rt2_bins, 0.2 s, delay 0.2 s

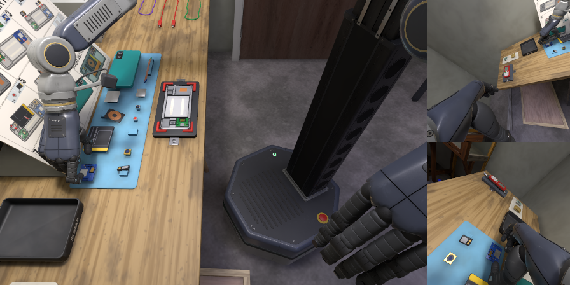R 643 -36 884, -1 -1 -100, 44 90 -1, 30, tips 16 16 107, 16 79 108, 6 44 74, -10 40 66, -22 39 59. L 335 359 1117, 0 0 -100, -100 0 0, 96, tips 15 12 123, 21 -106 124, 4 -106 125, -13 -107 122, -28 -104 102. Base. Camera 536 389 1420, -26 -53 -81, -89 45 -1

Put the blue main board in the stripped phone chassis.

0 128 128 128 128 128 128 174 128 128 128 128 128 128 128 128 128 128 128 128 128 128 128 128 128 128 128 128 128 0 128 128 128 128 128 128 128 128 128 128 128 128 128 128 128 128 128 128
